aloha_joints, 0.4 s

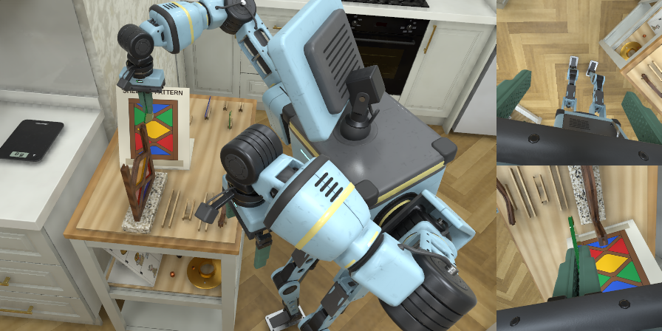R joints -5 134 20 91 131 -85 -44, 436 -430 1232, 0 0 -100, 86 -52 0, 3. L joints 146 30 -94 91 -53 105 -115, 401 141 1324, 1 -1 -100, 0 -100 1, 110. Torso joints 488. Base. Camera 599 499 1919, -34 -62 -71, -90 44 4
[2.552, 0.531, -1.638, 1.592, -0.929, 1.841, -2.009, 1.00, -0.085, 2.333, 0.358, 1.583, 2.284, -1.492, -0.776, 0.03, 0.488, 0.000, 0.000, 0.000]

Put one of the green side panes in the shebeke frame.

[2.552, 0.533, -1.638, 1.595, -0.929, 1.839, -2.008, 1.00, -0.249, 2.335, 0.448, 1.457, 2.250, -1.474, -0.812, 0.00, 0.489, 0.000, 0.000, 0.000]
